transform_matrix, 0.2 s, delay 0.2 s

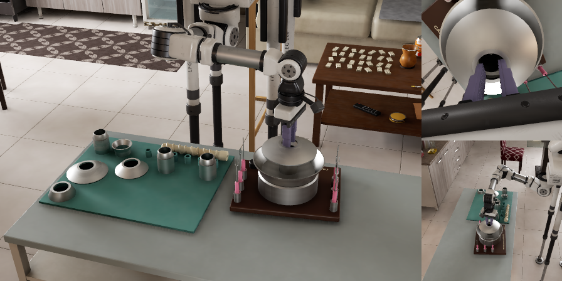R 634 320 182, 0 0 -100, 98 -20 0, 22. Base. Camera 1972 573 1024, -80 -29 -53, -32 95 -4
matrix: 0.198 0.980 -0.004 0.634 0.980 -0.198 0.000 0.320 -0.001 -0.004 -1.000 0.182; gripper: 0.022
base: 0.000 0.000 0.000

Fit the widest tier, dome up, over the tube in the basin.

matrix: 0.198 0.980 -0.002 0.634 0.980 -0.198 0.004 0.320 0.003 -0.003 -1.000 0.171; gripper: 0.024
